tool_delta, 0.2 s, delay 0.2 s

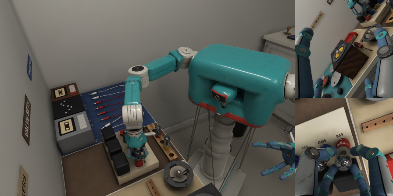R -72 661 514, 1 100 -1, -63 -1 -78, 36, tips 0 -25 123, 24 0 123, 0 24 123, -25 0 122. L 388 586 414, -99 7 -12, -11 11 99, 126, tips 0 73 123, 73 0 123, 0 -73 123, -73 0 123. Base. Camera 783, -3 59 81, 100 5 0

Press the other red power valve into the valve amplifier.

R498487464495501504520t500490500i510500500m500510500r490500501 L500500500500500500500 B500500500
